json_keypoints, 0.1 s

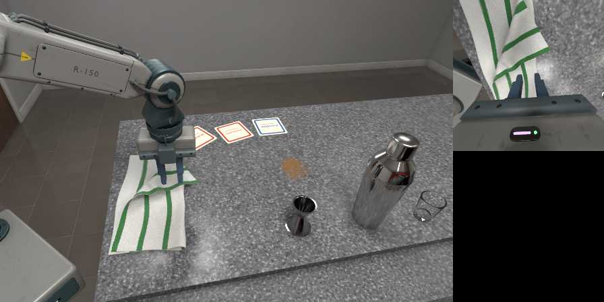R 272 437 68, 0 0 -100, 76 65 0, 25. Camera 617 110 518, -41 66 -63, 83 55 3
{"arm": {"points": [271.3, 437.3, 187.8, 254.8, 422.9, 67.7, 288.6, 452.0, 67.8]}}

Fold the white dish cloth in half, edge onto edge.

{"arm": {"points": [272.2, 481.8, 187.3, 253.3, 472.5, 67.1, 292.7, 493.5, 67.5]}}
